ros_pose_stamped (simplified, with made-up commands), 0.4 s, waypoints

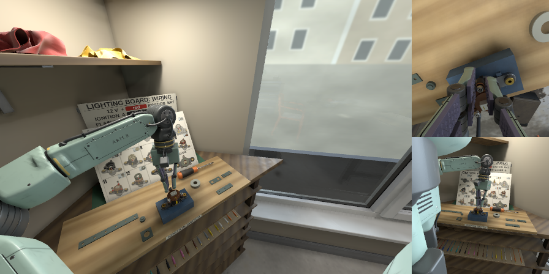R 611 -106 103, -16 5 -99, -29 -96 0, 12. Base. Camera 236 -45 483, 77 -43 -47, -48 -87 0
pose: {position: {x: 0.6110, y: -0.1056, z: 0.1030}, orientation: {x: -0.985, y: 0.147, z: 0.085, w: 0.014}}
gripper: {position: 0.0125}
base: {forward: 0.0000, left: 0.0000, turn_left: 0.000}

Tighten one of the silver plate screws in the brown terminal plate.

pose: {position: {x: 0.6100, y: -0.0970, z: 0.1029}, orientation: {x: -0.946, y: -0.311, z: 0.085, w: -0.027}}
gripper: {position: 0.0075}
base: {forward: -0.0001, left: 0.0001, turn_left: 0.000}
